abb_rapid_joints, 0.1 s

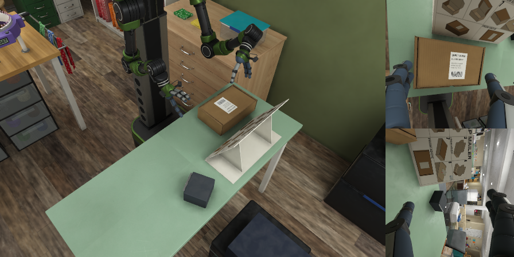R joints 8 -18 144 4 -91 -6, 495 -256 224, 96 -2 -27, 27 0 96, 126, tips 0 -75 145, 12 74 146, -12 74 146. L joints 2 17 119 60 -105 117, 552 109 236, 26 -28 -92, -2 -96 28, 126, tips 0 75 145, 12 -74 147, -12 -74 147. Torso joints 611. Base. Camera 1198 -904 1204, -45 46 -77, 70 72 2
T_ROB_R: MoveAbsJ [8.4,-18.4,143.7,4.0,-91.0,-6.1], vmax, fine, tool0;
T_ROB_R: g_MoveTo 126.1;
T_ROB_R: Set_thumb [0.0,-75.3,145.3];
T_ROB_R: Set_index [11.5,74.1,146.5];
T_ROB_R: Set_middle [-11.5,74.4,146.4];
T_ROB_L: MoveAbsJ [2.5,17.0,118.6,60.2,-105.5,116.8], vmax, fine, tool0;
T_ROB_L: g_MoveTo 126.1;
T_ROB_L: Set_thumb [0.0,74.8,145.4];
T_ROB_L: Set_index [11.5,-74.1,146.5];
T_ROB_L: Set_middle [-11.5,-73.9,146.5];
Set_torso [610.7];
Set_base [0.0,0.0,0.0];

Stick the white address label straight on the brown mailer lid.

Stop;
